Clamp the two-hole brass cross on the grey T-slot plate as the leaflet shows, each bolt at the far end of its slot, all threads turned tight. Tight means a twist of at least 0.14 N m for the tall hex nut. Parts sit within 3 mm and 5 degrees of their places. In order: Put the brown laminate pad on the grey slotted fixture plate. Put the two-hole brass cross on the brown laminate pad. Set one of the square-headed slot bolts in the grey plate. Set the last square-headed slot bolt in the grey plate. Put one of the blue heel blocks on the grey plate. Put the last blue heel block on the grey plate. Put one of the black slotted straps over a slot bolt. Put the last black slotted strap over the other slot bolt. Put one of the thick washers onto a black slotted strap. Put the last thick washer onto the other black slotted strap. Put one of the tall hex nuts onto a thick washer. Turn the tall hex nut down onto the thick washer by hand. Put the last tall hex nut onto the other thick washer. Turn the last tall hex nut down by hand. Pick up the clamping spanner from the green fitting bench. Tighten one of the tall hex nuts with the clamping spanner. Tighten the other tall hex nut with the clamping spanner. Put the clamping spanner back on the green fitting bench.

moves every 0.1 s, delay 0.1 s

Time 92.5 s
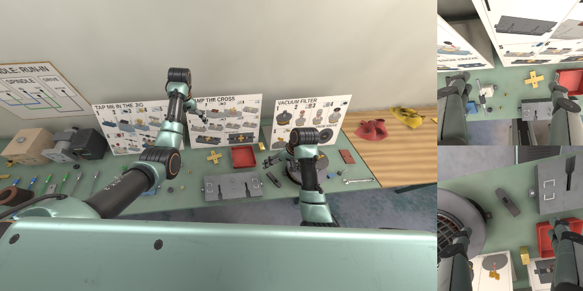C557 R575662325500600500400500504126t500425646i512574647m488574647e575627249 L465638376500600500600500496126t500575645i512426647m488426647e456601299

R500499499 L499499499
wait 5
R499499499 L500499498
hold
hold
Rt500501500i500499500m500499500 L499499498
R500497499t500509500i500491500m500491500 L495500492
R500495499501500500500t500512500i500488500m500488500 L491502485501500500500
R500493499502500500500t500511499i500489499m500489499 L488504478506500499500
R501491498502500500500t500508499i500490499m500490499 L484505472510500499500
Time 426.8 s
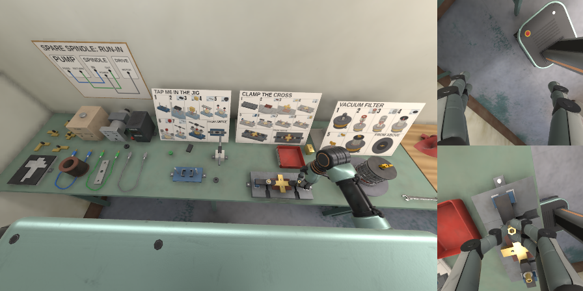C557 R596667307500600500471500404001t500489646i512508646m488507646e608613229 L418694251500600500574500433126t500575645i512426647m488426647e396592189

R500502500
R500502499
R500501500
R501500501
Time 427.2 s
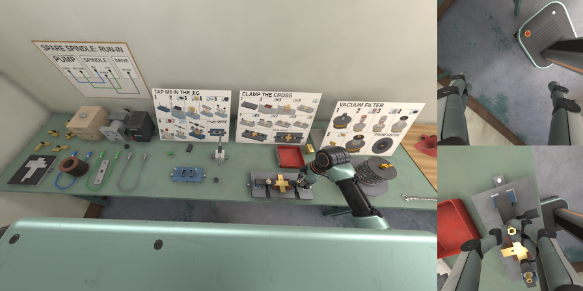C557 R596667308500600500471500404001t500489646i512508646m488507646e607613229 L418694251500600500574500433126t500575645i512426647m488426647e396592189

hold
hold
hold
R500502500
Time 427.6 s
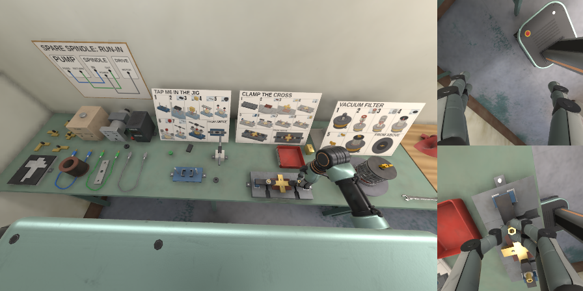C557 R595667308500600500471500404001t500489646i512508646m488507646e607613230 L418694251500600500574500433126t500575645i512426647m488426647e396592189

hold
R502500500
R501499500
R500500500
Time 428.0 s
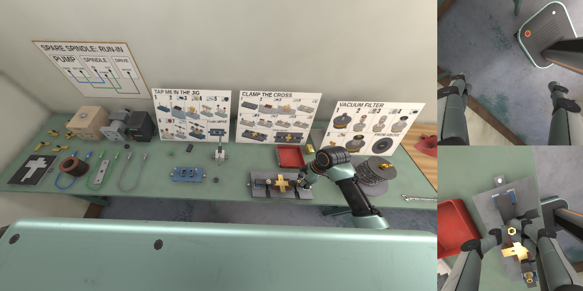C557 R596667308500600500471500404001t500489645i512508647m488508646e607613230 L418694251500600500574500433126t500575645i512426647m488426647e396592189

R500501500
R500502500
hold
R501501500
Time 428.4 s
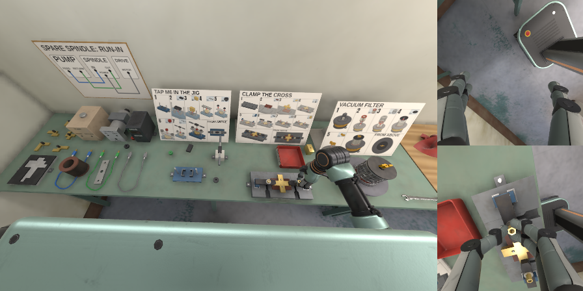C557 R596667308500600500471500404001t500489645i512508647m488508646e607614230 L418694251500600500574500433126t500575645i512426647m488426647e396592189

R503500500
R502500500
R501501500
R500501500
R500502500
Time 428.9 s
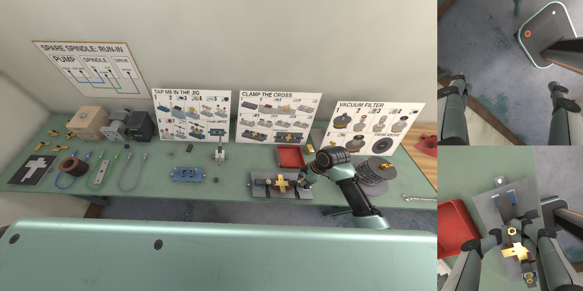C557 R596667308500600500471500404001t500490645i512508647m488508646e608613230 L418694251500600500574500433126t500575645i512426647m488426647e396592189

hold
R502501499
R502500499
R501500500
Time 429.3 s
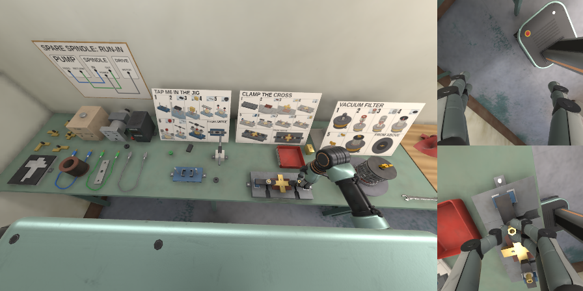C557 R596667308500600500471500404001t500490645i512508647m488508646e608613230 L418694251500600500574500433126t500575645i512426647m488426647e396592189

hold
R500501500
R500502500
R501502499
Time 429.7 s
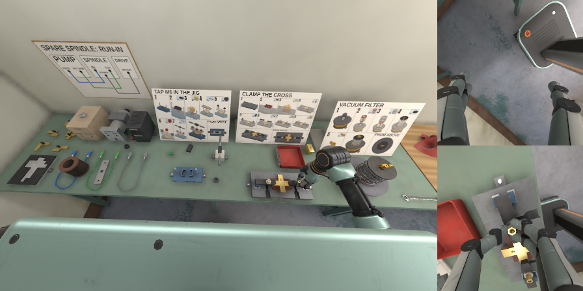C557 R596667308500600500471500404001t500490645i512508647m488508646e608613230 L418694251500600500574500433126t500575645i512426647m488426647e396592189

R502500498
R500500499
hold
R500501500
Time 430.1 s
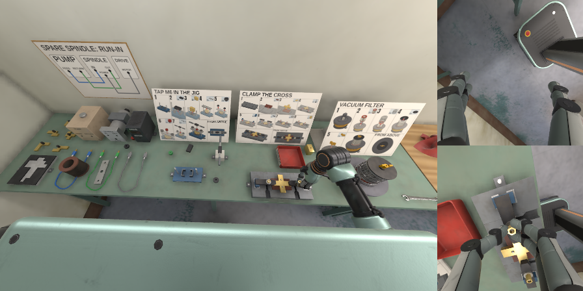C557 R596667307500600500471500404001t500489645i512508647m488508646e608613229 L418694251500600500574500433126t500575645i512426647m488426647e396592188

hold
R500502500
R500501499
R500500498
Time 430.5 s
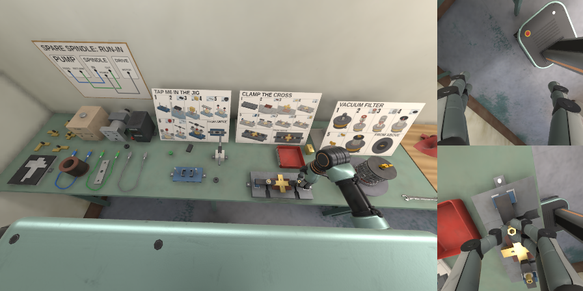C557 R596667308500600500471500404001t500489645i512508646m488508646e607613230 L418694251500600500574500433126t500575645i512426647m488426647e396592189

R500500499
hold
hold
R500501500
R500502500
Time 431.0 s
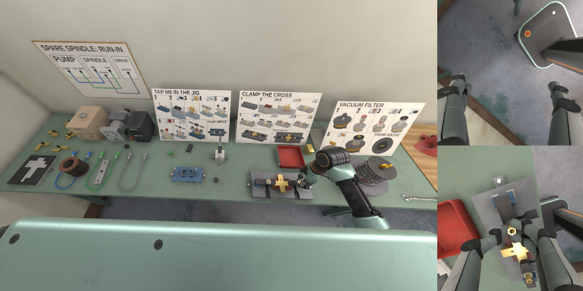C557 R596667307500600500471500404001t500489645i512508647m488507646e607613229 L418694251500600500574500433126t500575645i512426647m488426647e396592189

R500501499
R500499499
R500500499
R500501500
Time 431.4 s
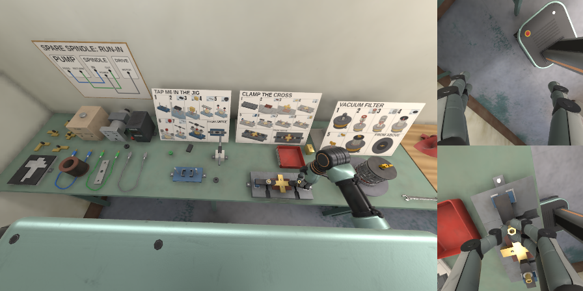C557 R595667307500600500471500404001t500489645i512508647m488508646e607613229 L418694251500600500574500433126t500575645i512426647m488426647e396592189

hold
R500502499
R500501499
R500500499
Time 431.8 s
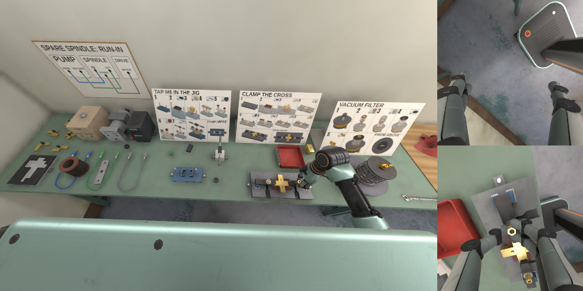C557 R595667307500600500471500404001t500489645i512508646m488507646e607613229 L418694251500600500574500433126t500575645i512426647m488426647e396592189

R500499500
R500500500
hold
R499501500
R500502500
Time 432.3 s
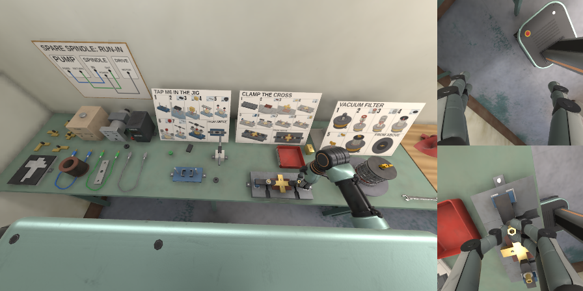C557 R595667307500600500471500404001t500489645i512508647m488507646e607613229 L418694251500600500574500433126t500575645i512426647m488426647e396592189

R500501499
R500500500
R500500501
hold
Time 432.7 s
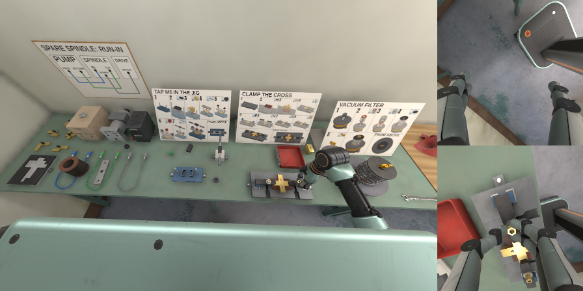C557 R595667308500600500471500404001t500489645i512508646m488507646e607614229 L418694251500600500574500433126t500575645i512426647m488426647e396592189

R500501500
hold
R500502500
R500501501
R501500501
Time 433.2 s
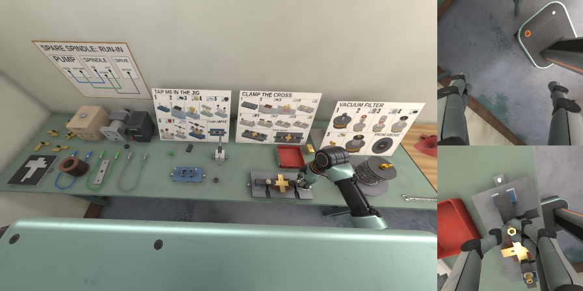C557 R595667308500600500471500404001t500489645i512508646m488507646e607614230 L418694251500600500574500433126t500575645i512426647m488426647e396592189

R501500500
R501501499
hold
hold
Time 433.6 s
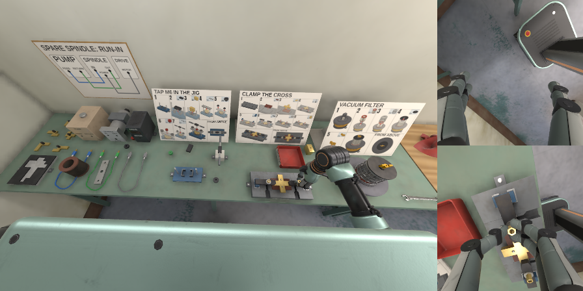C557 R595667308500600500471500404001t500489645i512508646m488507646e607614230 L418694251500600500574500433126t500575645i512426647m488426647e396592189

R501502500
R502501501
R501499500
R501500499
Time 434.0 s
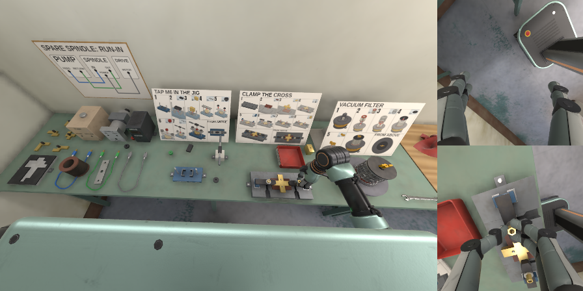C557 R596667308500600500471500404001t500489645i512508647m488508646e607614230 L418694251500600500574500433126t500575645i512426647m488426647e396592189

R501501500
R500501500
R500502500
hold
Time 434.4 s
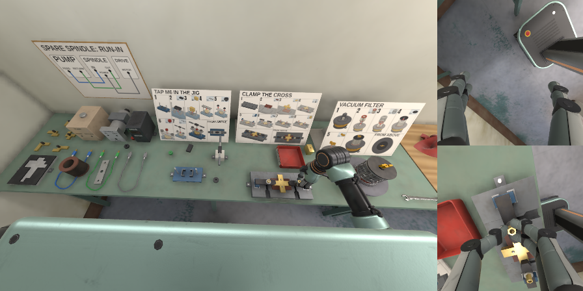C557 R596667308500600500471500404001t500489645i512508647m488508646e607613230 L418694251500600500574500433126t500575645i512426647m488426647e396592189

R502500500
hold
hold
hold
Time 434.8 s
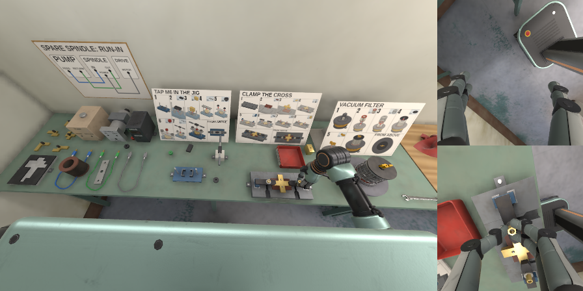C557 R596667308500600500471500404001t500489645i512508647m488508646e608613230 L418694251500600500574500433126t500575645i512426647m488426647e396592189

R500502500
hold
R501501500
R502500499
hold
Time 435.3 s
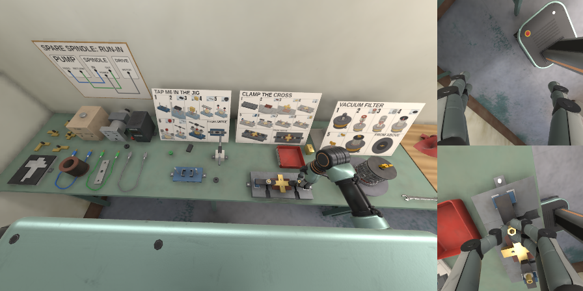C557 R596667308500600500471500404001t500489645i512508646m488507646e608613230 L418694251500600500574500433126t500575645i512426647m488426647e396592189

hold
R500501499
R500502499
hold
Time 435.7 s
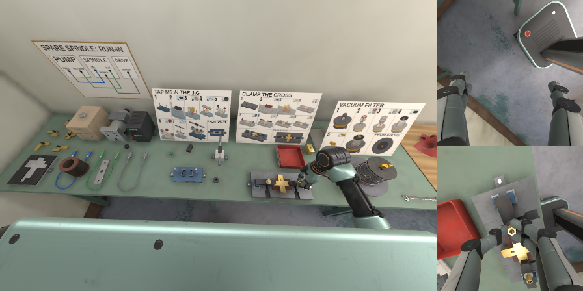C557 R596667307500600500471500404001t500489645i512508646m488507646e608613229 L418694251500600500574500433126t500575645i512426647m488426647e396592189

R502501499
R501500498
R500500499
R500501499
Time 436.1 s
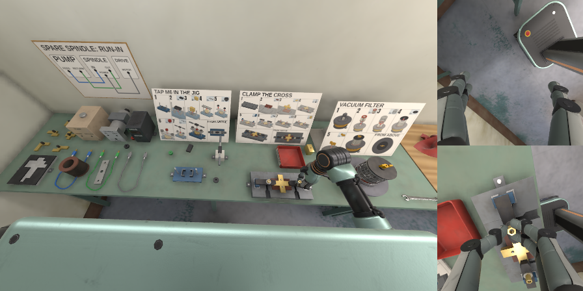C557 R596667307500600500471500404001t500489646i512508646m488507646e608613229 L418694251500600500574500433126t500575645i512426647m488426647e396592188

R500502499
hold
hold
R500500499
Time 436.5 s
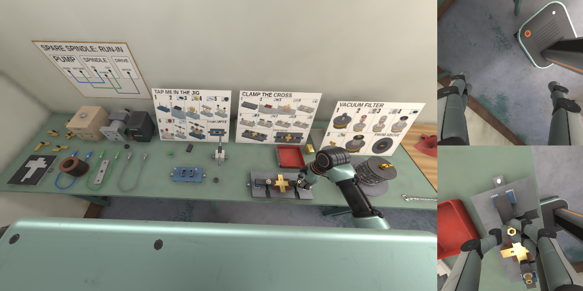C557 R596667307500600500471500404001t500489646i512508646m488507646e608613229 L418694251500600500574500433126t500575645i512426647m488426647e396592189

R501500498
R501500499
R500499500t500506497m500498499
hold
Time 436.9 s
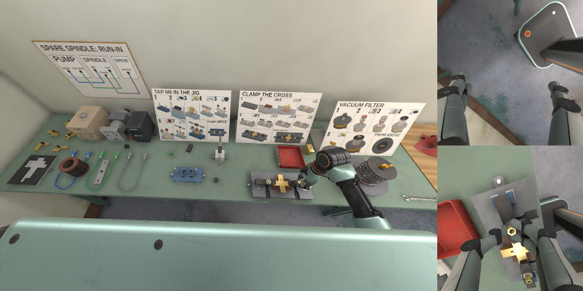C557 R596667307500600500471500404001t500489646i512508646m488507646e608613229 L418694251500600500574500433126t500575645i512426647m488426647e396592188

Rt500505498i500498500
R500500499
R500501499i500497499
R500501500
R499501500
R500500500
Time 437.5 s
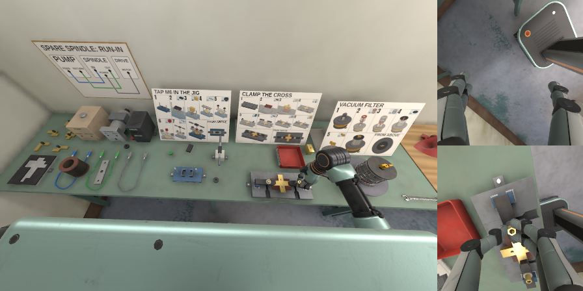C557 R596667307500600500471500404001t500489645i512508647m488508646e608613229 L418694251500600500574500433126t500575645i512426647m488426647e396592189

R501499501i500496499m500496499
hold
R501499501
R501498500
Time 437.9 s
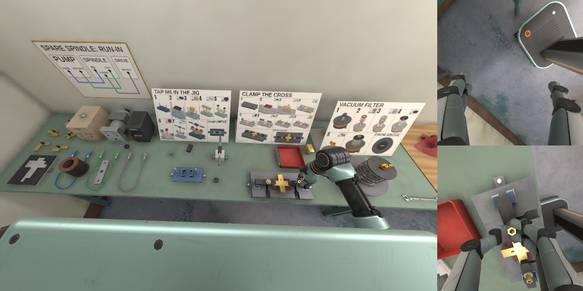C557 R596667307500600500471500404001t500489645i512508647m488508646e607613229 L418694251500600500574500433126t500575645i512426647m488426647e396592189

R500499500
hold
R500501500
hold
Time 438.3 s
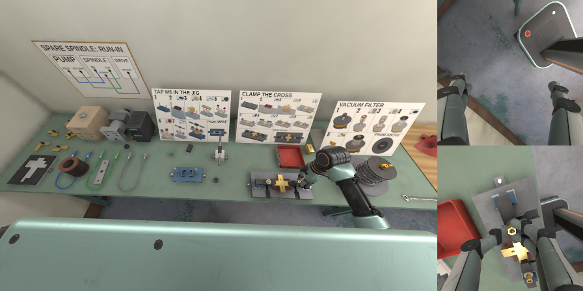C557 R596667308500600500471500404001t500489645i512508647m488508647e607613230 L418694251500600500574500433126t500575645i512426647m488426647e396592189

R500502499
hold
R500500500
R501499500
hold
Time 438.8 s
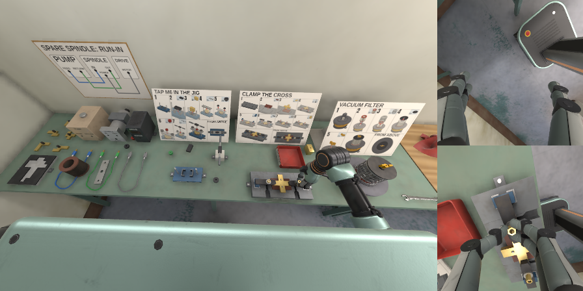C557 R596667308500600500471500404001t500489645i512508647m488508647e607613230 L418694251500600500574500433126t500575645i512426647m488426647e396592189

R500499499
hold
hold
R500500500
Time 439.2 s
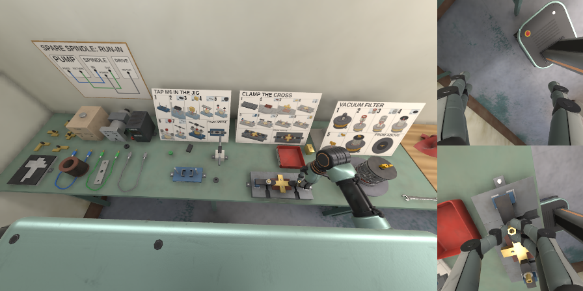C557 R596667307500600500471500404001t500489645i512508647m488508647e608613229 L418694251500600500574500433126t500575645i512426647m488426647e396592189

R500501500
hold
R500501500
hold
R501500499
R501499499
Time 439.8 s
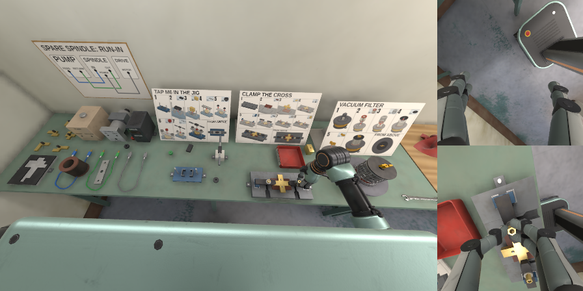C557 R596667308500600500471500404001t500489645i512508647m488508647e607613230 L418694251500600500574500433126t500575645i512426647m488426647e396592189

R500499500
R500498500
hold
R500499499
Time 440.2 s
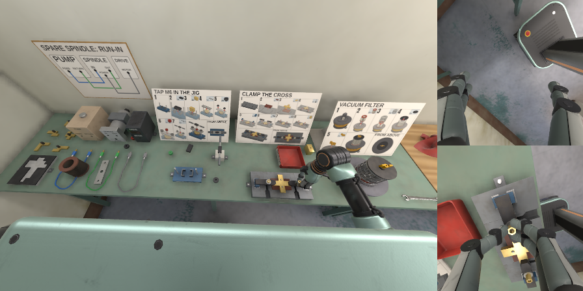C557 R596667307500600500471500404002t500489645i512508647m488508647e608613229 L418694251500600500574500433126t500575645i512426647m488426647e396592188

R500500499
R500501500
R500502500
hold
hold
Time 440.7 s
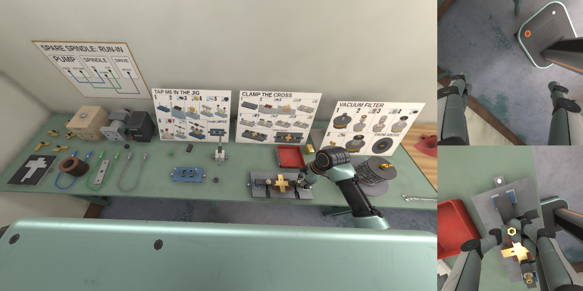C557 R596667308500600500471500404001t500489645i512508647m488508647e608613229 L418694251500600500574500433126t500575645i512426647m488426647e396592189

R501500499
R500499499
R500500500
R500499500
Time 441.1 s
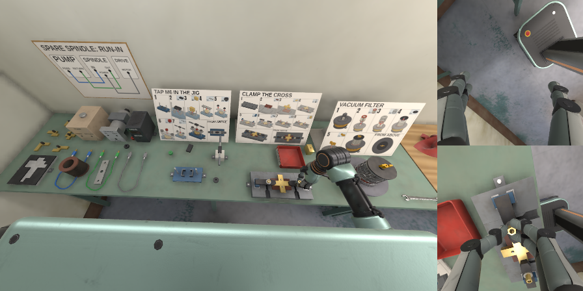C557 R596667307500600500471500404001t500489645i512508647m488508647e608613229 L418694251500600500574500433126t500575645i512426647m488426647e396592188

R499498499
hold
hold
hold
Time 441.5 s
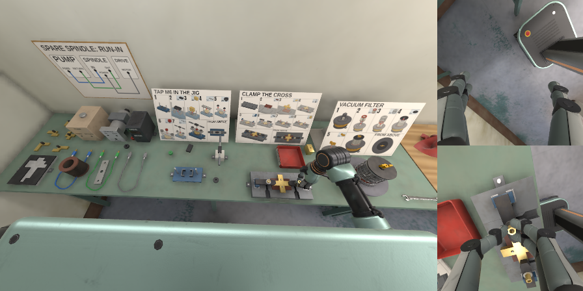C557 R595667307500600500471500404001t500489645i512508647m488508647e607613229 L418694251500600500574500433126t500575645i512426647m488426647e396592188

R500499500500510500500t500507497i500493497m500494497
R500499499500522500500t500509496i500492496m500492496
R501499499501536500500i500492496
R501499499501548500500
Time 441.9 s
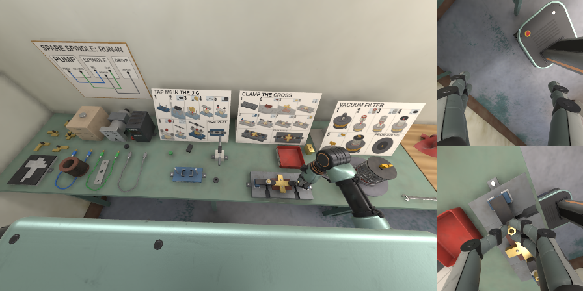C557 R596667307500600500449500414000t500489645i512507646m488507646e608613229 L418694251500600500574500433126t500575645i512426647m488426647e396592188

R501499499500552501500
R500499498500552501500
R500499498500552500500
R500498498500554500500
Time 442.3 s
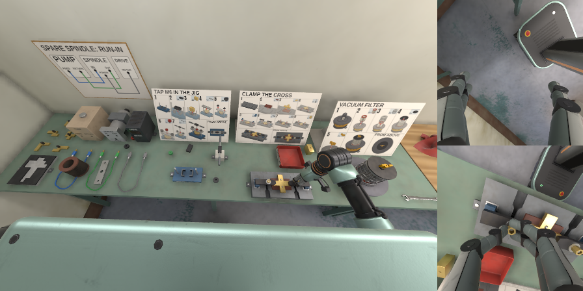C557 R596667307499600501403500475000t500489645i512507646m488507646e609612228 L418694251500600500574500433126t500575645i512426647m488426647e396592189

R500499498500554500500
R500499498500554500500
R499498498500554500500
R499498498500554500500
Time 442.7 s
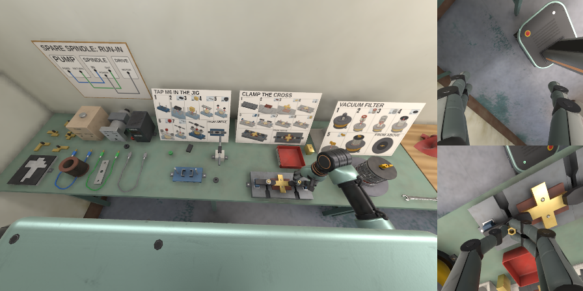C557 R596667306500600501415500553000t500489645i512507646m488507646e609612228 L418694251500600500574500433126t500575645i512426647m488426647e396592188

R499499499500553500500
R498499499500553500500
R498498499500552500500
R499498499500553500500
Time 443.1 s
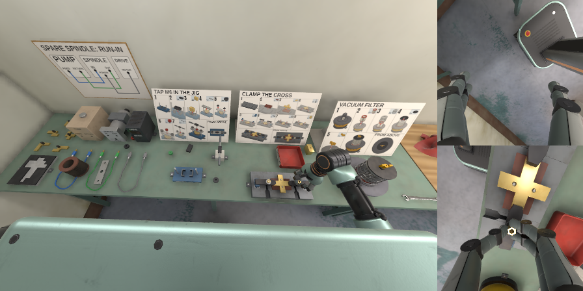C557 R595667306500600500481500598000t500489645i512507646m488507646e608612227 L418694251500600500574500433126t500575645i512426647m488426647e396592188

R499498500500553500500
R498498500500554500500
R498499500500553500500
R499498500500554500500
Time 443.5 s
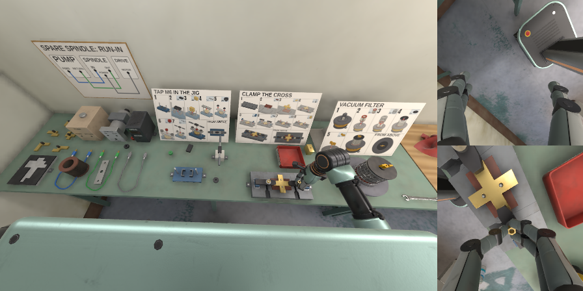C557 R595667306500600500557500582000t500489645i512507646m488507646e607613228 L418694251500600500574500433126t500575645i512426647m488426647e396592188

R499498500500554500500
R499499500500553500500
R500498501500554500500
R500498501500554500500
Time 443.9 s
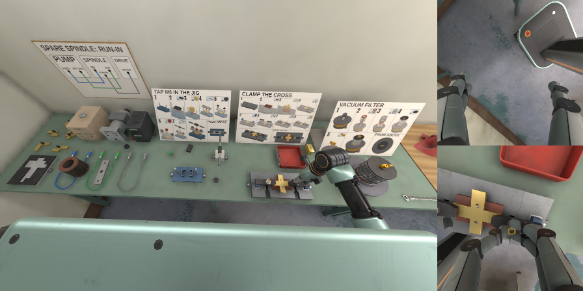C557 R594667306500600499599500515000t500489645i512507646m488507646e607613228 L418694251500600500574500433126t500575645i512426647m488426647e396592188

R500498501500554499500
R500498501500551499500
R500498500500542500500
R500498500501528500500
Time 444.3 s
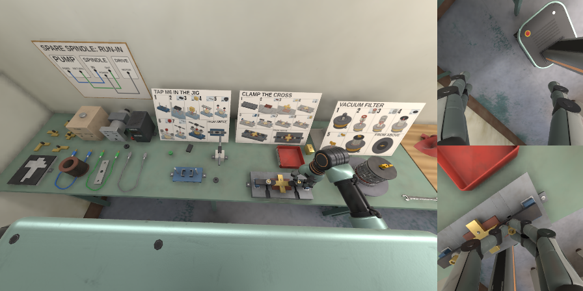C557 R594667307500600499581500441000t500489645i512507646m488507646e606614229 L418694251500600500574500433126t500575645i512426647m488426647e396592188

R500498500500515500500
hold
hold
R500499500500500500500
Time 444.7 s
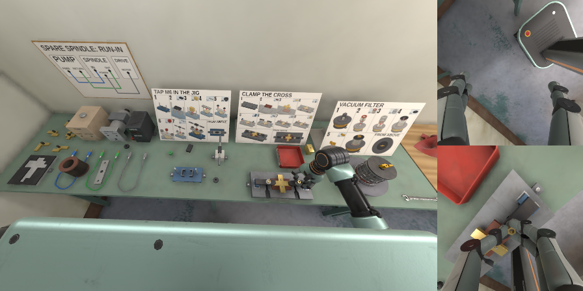C557 R594667307500600499568500427000t500489645i512507646m488507646e607614229 L418694251500600500574500433126t500575645i512426647m488426647e396592188

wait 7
Ri500494498
Rt500505498i500497499m500496499
Rt500499500i500500499m500501500
Rt500498500i500501500m500502500
Rt500497500i500503500m500503500
